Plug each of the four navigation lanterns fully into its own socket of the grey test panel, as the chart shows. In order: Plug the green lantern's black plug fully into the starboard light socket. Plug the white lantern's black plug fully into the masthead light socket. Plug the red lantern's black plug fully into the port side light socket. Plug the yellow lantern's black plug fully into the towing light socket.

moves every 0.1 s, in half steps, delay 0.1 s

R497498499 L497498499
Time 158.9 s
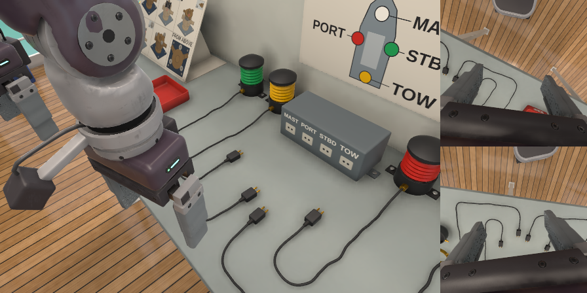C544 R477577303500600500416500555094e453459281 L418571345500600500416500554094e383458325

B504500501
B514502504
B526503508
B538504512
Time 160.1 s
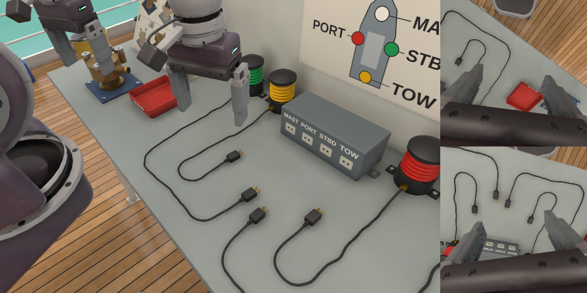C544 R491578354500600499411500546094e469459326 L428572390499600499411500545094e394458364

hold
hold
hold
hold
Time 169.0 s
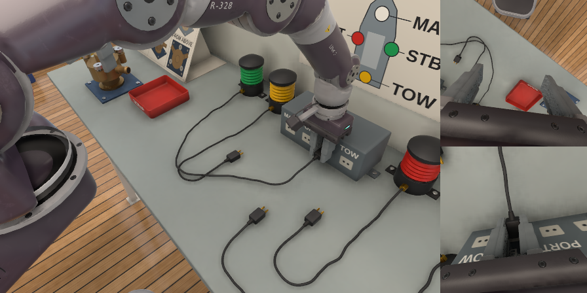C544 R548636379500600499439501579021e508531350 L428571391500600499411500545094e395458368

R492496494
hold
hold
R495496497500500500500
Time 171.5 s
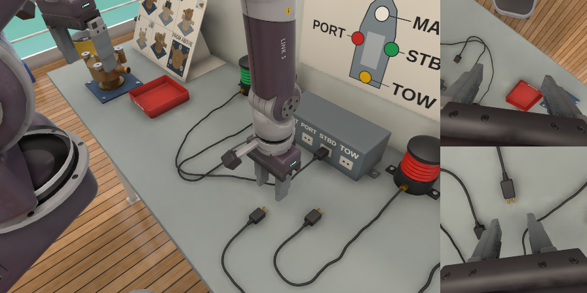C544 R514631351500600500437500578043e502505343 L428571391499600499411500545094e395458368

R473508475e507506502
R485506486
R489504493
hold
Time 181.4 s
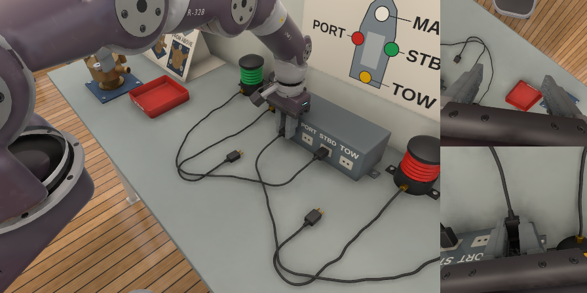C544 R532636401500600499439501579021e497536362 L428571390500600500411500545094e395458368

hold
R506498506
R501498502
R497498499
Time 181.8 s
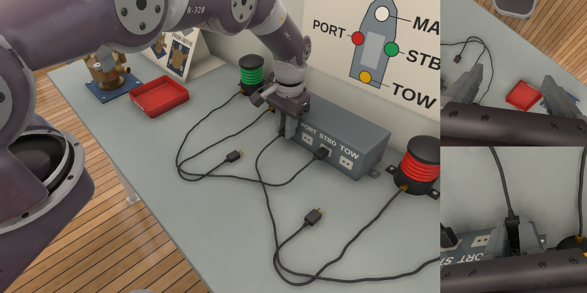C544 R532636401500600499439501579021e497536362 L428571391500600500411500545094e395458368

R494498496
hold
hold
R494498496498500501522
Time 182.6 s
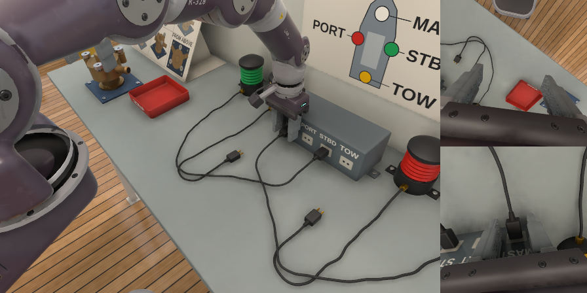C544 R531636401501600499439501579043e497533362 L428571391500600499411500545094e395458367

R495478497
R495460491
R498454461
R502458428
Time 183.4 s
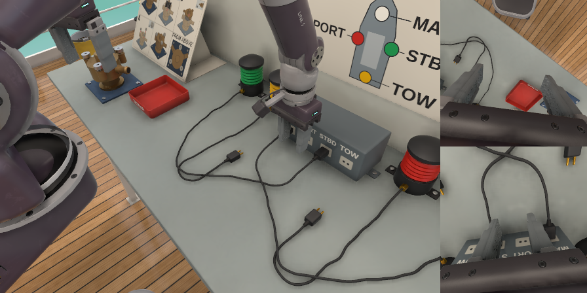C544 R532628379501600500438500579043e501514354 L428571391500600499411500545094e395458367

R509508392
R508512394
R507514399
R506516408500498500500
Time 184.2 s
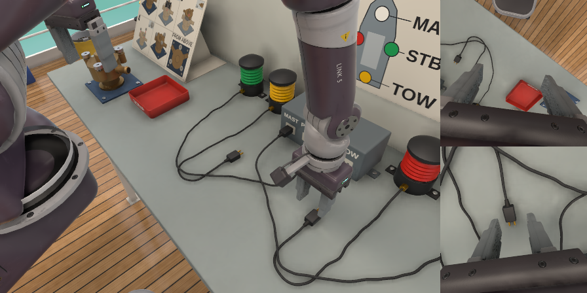C544 R536633343500600501438499578043e512511333 L429571391500600499411500545094e395458368

R498500492
hold
hold
hold
hold
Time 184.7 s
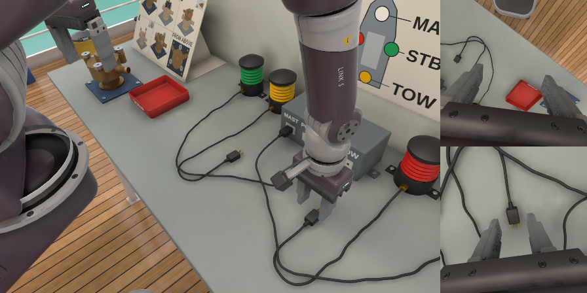C544 R536634341500600500438500578043e513511332 L428571391500600499411500545094e395458368

hold
R497498499
R497508499
R497522499
R499532498
R499536498499498498500
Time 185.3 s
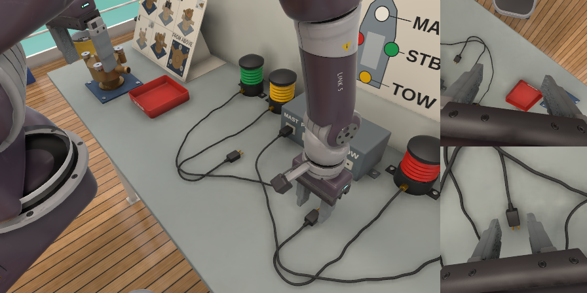C544 R536636341500600500438500578043e513514332 L428571391500600499411500545094e395458368

R499532498
R497522499
R497510499
hold
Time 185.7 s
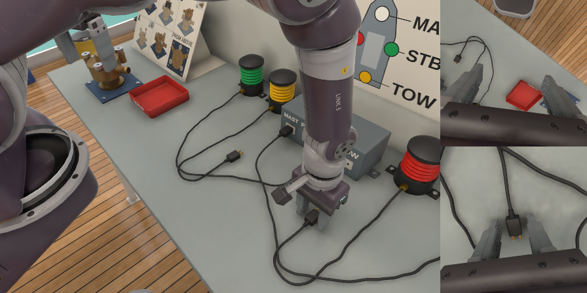C544 R536644341500600500437500578043e514521332 L429571391500600499411500545094e395458368

hold
R498498501500500500460
R498498501500500500460
R497498499500500500463
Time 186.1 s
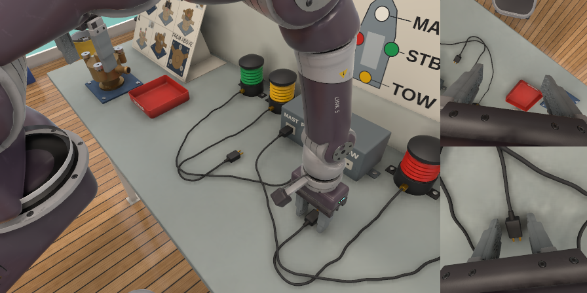C544 R536644341500600500437500578037e514521332 L428571391500600499411500545094e395458368

hold
hold
hold
R498478501
R501456502
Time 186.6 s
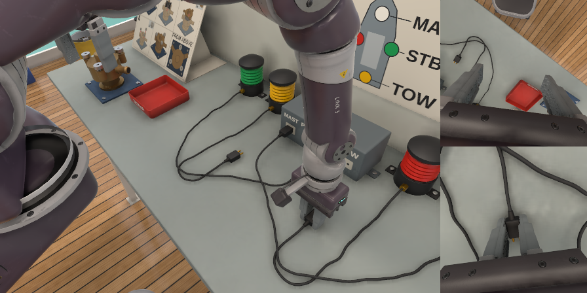C544 R536644341500600500437500578021e514522332 L428571391500600499411500545094e395458368

R512436511
R523420524
R521420546
R511434566
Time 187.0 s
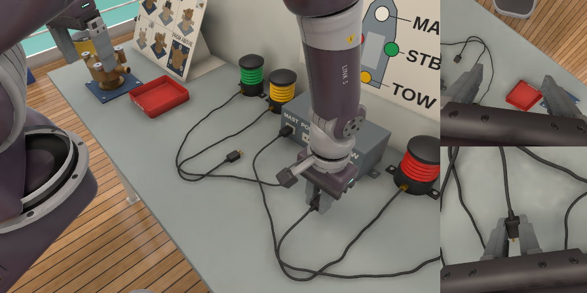C544 R539631344501600500437501578021e513510333 L428571391500600499411500545094e395458368

R494458584501502502500
R478478593
R468490596
R463500594502500499500
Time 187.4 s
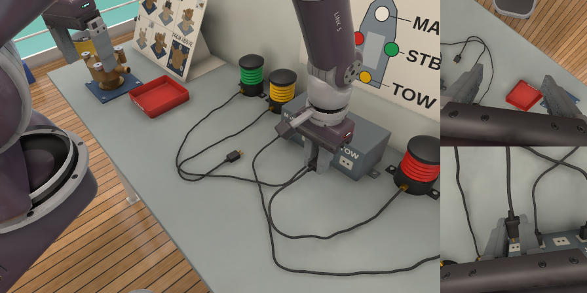C544 R539622361500600499438501578021e507505342 L428571391499600499411500545094e395458368

R466516591
R474534582
R489556556
R503566528502502499500
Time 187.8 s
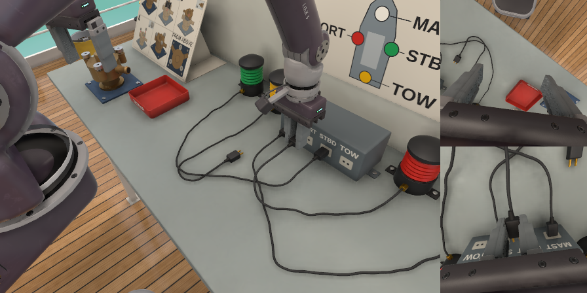C544 R533625381500600499438501578021e501512354 L428571391500600500411500545094e395458367

R511548515
R514524510
R511508507
R504502505
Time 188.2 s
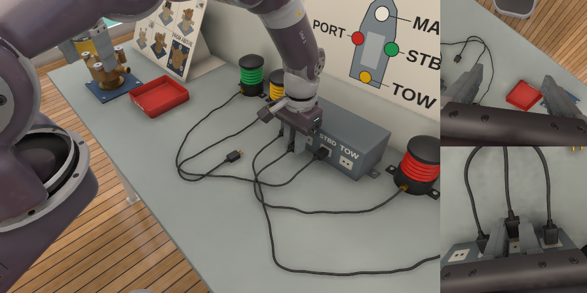C544 R535636386500600499439500579021e502525356 L429571391500600500411500545094e395458367

R501498504
R501498502
hold
hold
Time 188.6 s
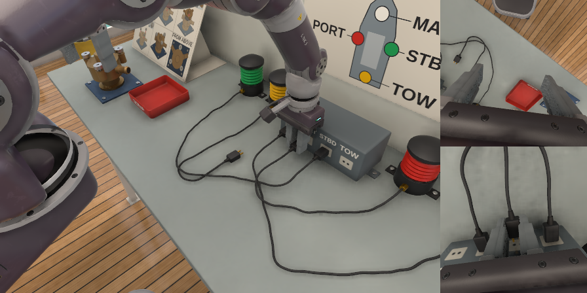C544 R536636387500600500439500579021e502527356 L428571391500600499411500545094e395458367

hold
R500496500
R503498503
R506498504
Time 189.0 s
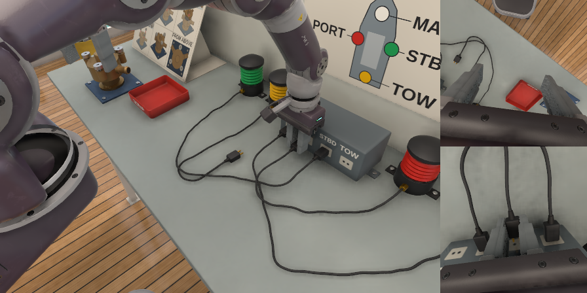C544 R537636388500600500439500579021e502527356 L428571391500600499411500545094e395458367

R506498506
R509496508
R509498508
R512498511
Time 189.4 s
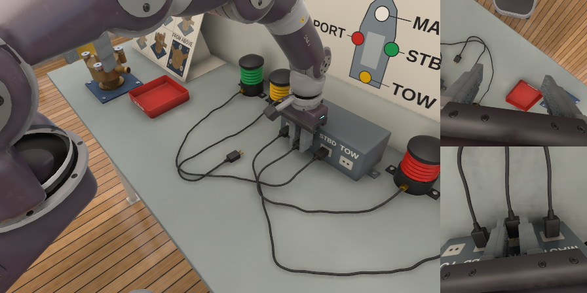C544 R538636389500600499439501579021e502529356 L428571391500600499411500545094e395458367

R515498514
R517498513
R519498515503498497500
R517498513
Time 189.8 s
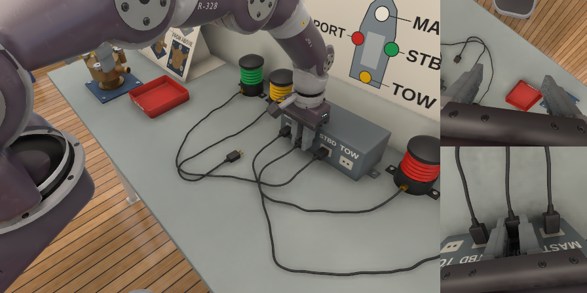C544 R540636390499600499439501579021e503533356 L428571390500600500411500545094e395458368

hold
hold
hold
R506498506
R501498502
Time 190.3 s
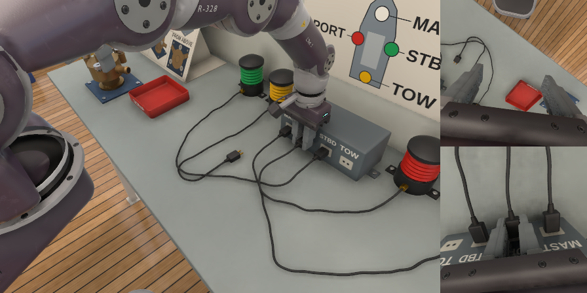C544 R540636390499600499438501579021e503534356 L428571390500600500411500545094e395458368

R497498499
R494498496
hold
R494498496500500500500
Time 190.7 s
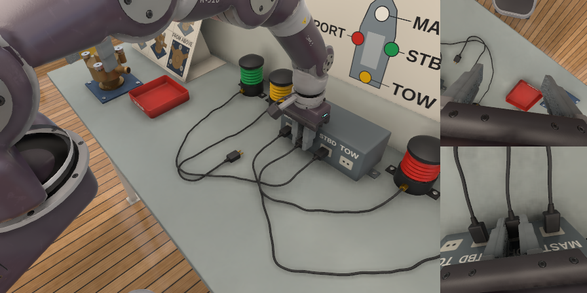C544 R540636390501600500438501579021e503531356 L429572391499600499411500545094e396458368

hold
hold
R494498496500500500522
hold
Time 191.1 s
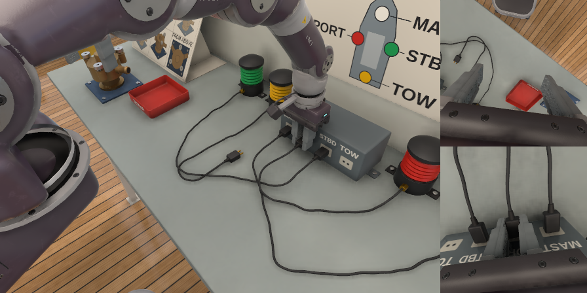C544 R540637390501600500438500579036e503530356 L429571391500600499411500545094e395458367

hold
hold
R498494501
R496480499
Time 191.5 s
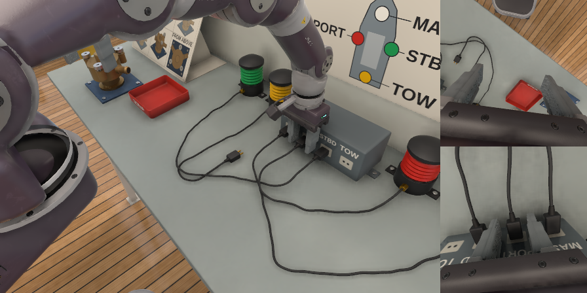C544 R540636390501600500438500579043e503530356 L428571391500600499411500545094e395458367

R489464497
R463454497
R434456496498502501500
R411474497
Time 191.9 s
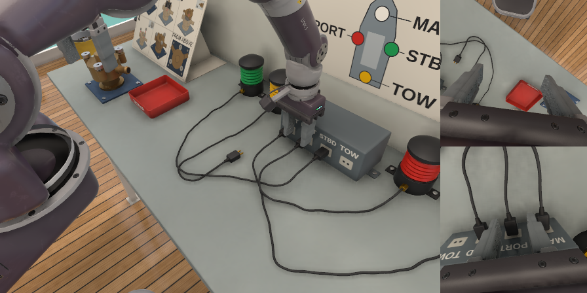C544 R534629390501600500438500579043e501522357 L429571391499600499411500545094e395458367

R399496499498502501500
R397510500501504502500
R399514501501504502500
R407516499499504503500
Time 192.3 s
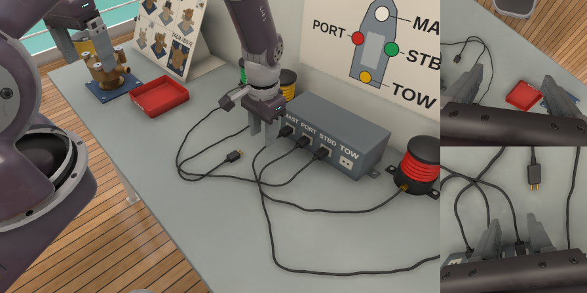C544 R513629390501600500440500580043e492512361 L428571391500600499411500545094e395458367

R420518499501504502500
R441516498500504500500
R464510499500504500500
R480506498
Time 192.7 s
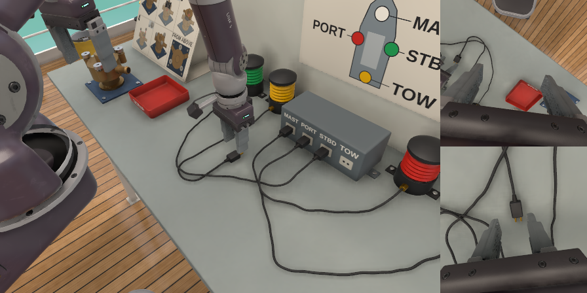C544 R498633390501600500443501582043e483512365 L428571391500600499411500545094e395458367

R489504499501502502500
R493502498
hold
R497498499
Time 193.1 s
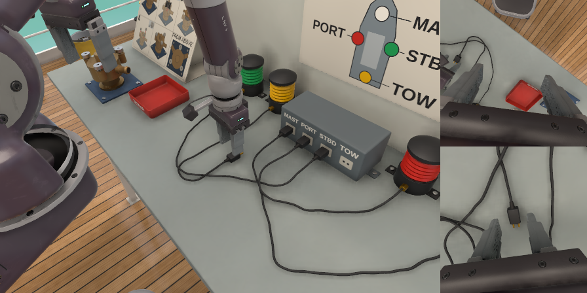C544 R496634390500600500444500583043e482513366 L428571391500600499411500545094e395458367

hold
hold
R497514499
R497530499
R499538498
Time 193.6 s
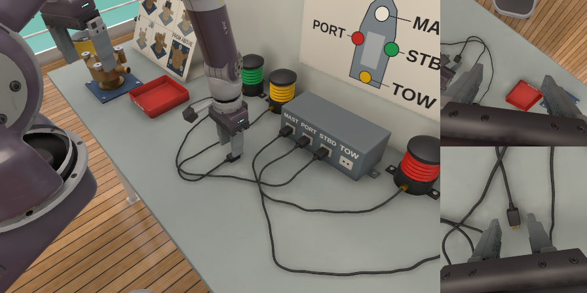C544 R496637390500600500444500583043e482516367 L428571391500600499411500545094e395458367

R500536500
R499528498
R497516499
R497506499
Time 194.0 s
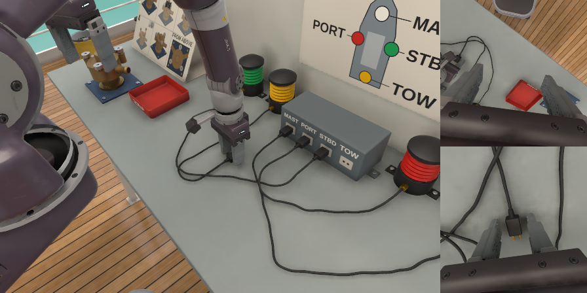C544 R496644390500600500444500583043e482522367 L428571391500600499411500545094e395458367

hold
hold
R499498498500500500460
R499498498500500500460
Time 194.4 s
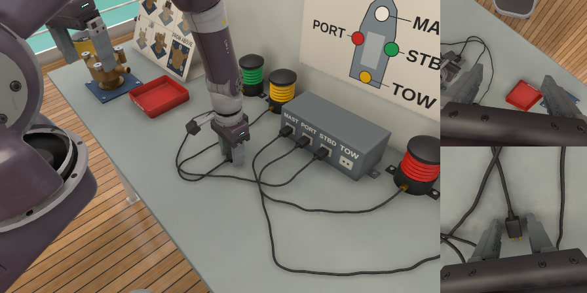C544 R496644390500600500444500583043e482523367 L428571391500600499411500545094e395458367

R498498501500500500460
R497498499500500500490
R497498499500500500490
R499498498500500500490
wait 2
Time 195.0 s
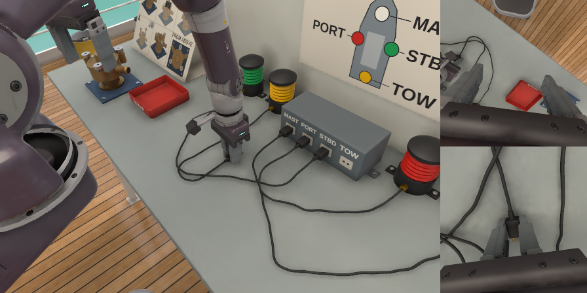C544 R496644390500600500444500583021e482523367 L428571391500600499411500545094e395458367

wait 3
R498480501
R503458503
R519440513500498500500
R538430521
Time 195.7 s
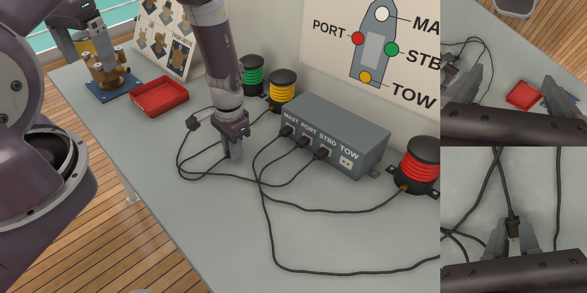C544 R497638391500600500444500583021e483516366 L428571391500600499411500545094e395458367

R559438506500498500500
R576456482
R583474458500498500500
R583486444
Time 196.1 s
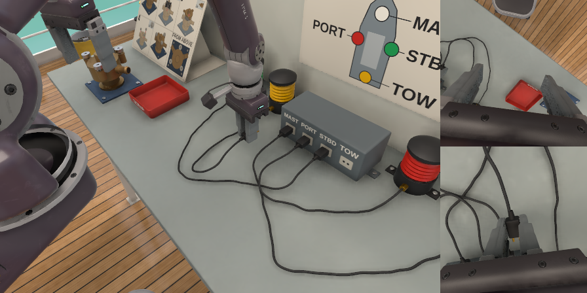C544 R509627391500600500442499582021e488510362 L428571391500600499411500545094e395458368

R578496437499498498500
R578498437497496499500
R576498436
R576500436499498498500
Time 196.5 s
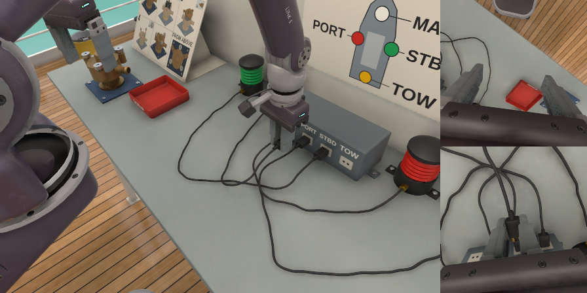C544 R527626378499600500441499580021e500510353 L428571391500600499411500545094e395458367

R576506437499498498500
R575514444499498498500
R560534464499498498500
R542548486499498498500
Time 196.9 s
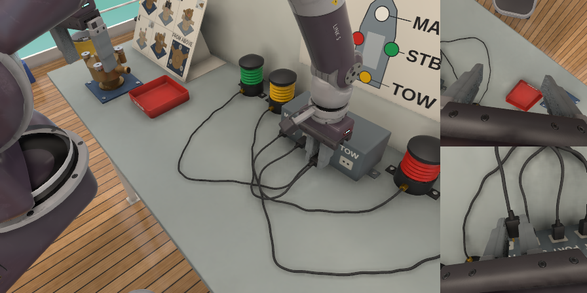C544 R546628364499600500439499579021e511518342 L429571391500600499411500545094e395458368

R528538502
R518520509
R509508510
R504500507
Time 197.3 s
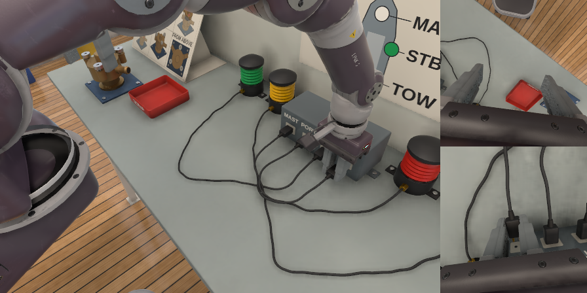C544 R552636364499600499439500579021e513525342 L429571391500600499411500545094e395458368

R501498504
hold
hold
hold
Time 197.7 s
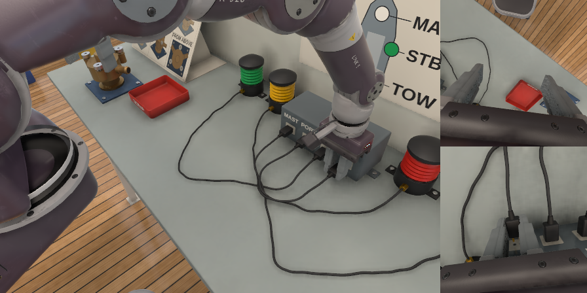C544 R553636365500600500439500579021e513527342 L428571391500600499411500545094e395458367

R501498502
R503498503
R506498504
R506498506
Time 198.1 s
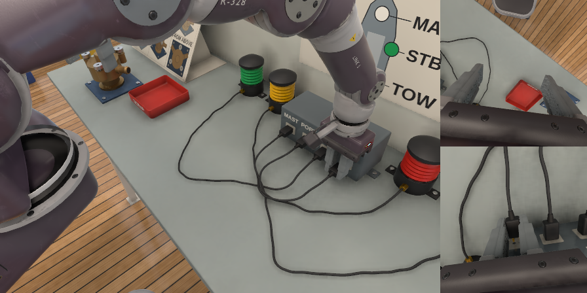C544 R554636366499600499439500579021e513528342 L428571391500600499411500545094e395458368

R507498508
R509498508
R512498511
R514498512
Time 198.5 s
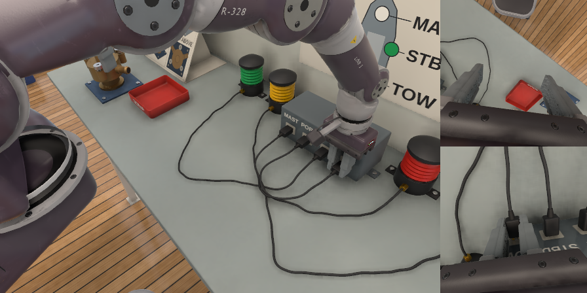C544 R556636367499600499439500579021e513530342 L428571390500600500411500545094e395458368

R518498515
R520498517
R517498513
hold
